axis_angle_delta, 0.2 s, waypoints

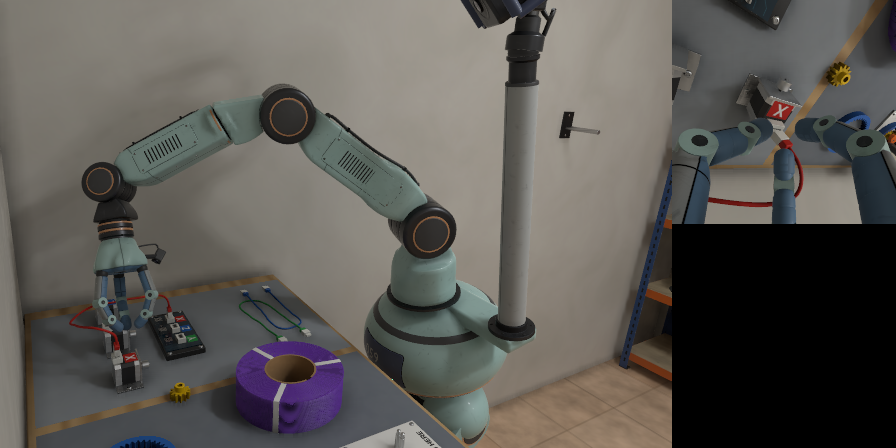R 552 -75 102, 0 45 -89, 0 89 45, 22, tips 0 -19 147, 16 9 146, -16 9 147. Base. Camera 668 796 552, -50 -82 -29, -86 51 6

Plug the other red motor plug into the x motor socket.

position: -0.3 0.4 0.0; rotation: -0.29 -0.07 -0.96 12.0; gripper: 2.2; thumb: 0.0 0.0 0.0; index: 0.0 0.0 0.0; middle: -0.1 0.0 -0.1
base: 0.0 0.0 0.0
